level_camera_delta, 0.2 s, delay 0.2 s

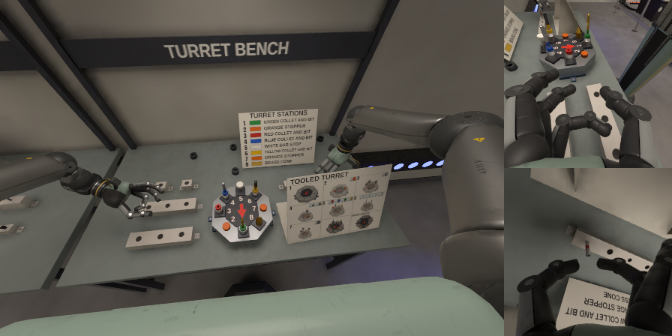R 383 641 515, -4 100 -2, -82 -4 -58, 24, tips 0 -21 129, 23 103 129, 0 20 130, -23 102 129. L -360 552 284, 87 47 -15, -18 1 -98, 36, tips 0 28 145, 23 -51 147, 0 -26 146, -23 22 97. Base. Head -5 50. Camera 750, 0 77 64, 100 0 0

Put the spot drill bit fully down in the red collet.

R497532500500498501486t500506498i500498502m500490497r500498502 L500500500500500500499t500500499i500500500m500500500r500500500 B500500500 E500500
